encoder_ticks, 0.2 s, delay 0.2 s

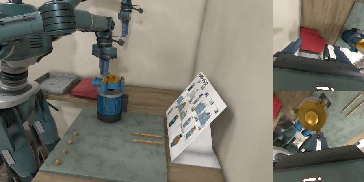R joints 106 18 -99 101 -76 84 -154, 405 -13 263, 0 0 -100, 83 -56 0, 13. L joints -25 129 31 92 125 -88 20, 440 373 396, 0 0 -100, 0 -100 0, 110. Torso joints 468. Base. Camera 602 -899 553, -5 93 -38, 99 8 8
3249,2249,923,3197,1184,3000,292,13,1760,3520,2399,3092,3470,1041,2280,110,468,0,0,2048

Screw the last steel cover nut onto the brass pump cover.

3240,2248,916,3199,1172,2990,295,7,1760,3520,2399,3092,3470,1041,2280,110,468,0,0,2048
